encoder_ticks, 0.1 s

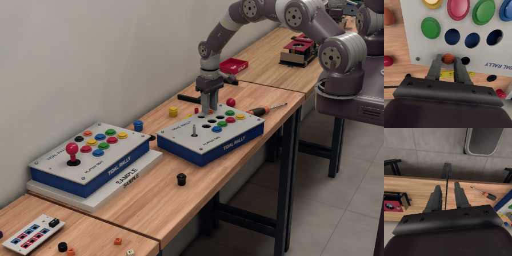R joints 51 1 32 111 0 36 -66, 256 -427 252, 0 0 -100, -26 97 0, 32. L joints -16 57 22 59 0 41 0, 544 53 78, 0 0 -100, 26 96 0, 32. Torso joints 838. Base. Camera -302 1646 893, 45 -78 -44, -87 -50 -1
2625,2059,2411,3310,2052,2457,1299,32,1871,2698,2302,2722,2049,2516,2050,32,838,0,0,2048

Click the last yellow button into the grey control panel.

2625,2060,2412,3310,2052,2457,1300,32,1871,2691,2302,2726,2049,2521,2049,32,838,0,0,2048
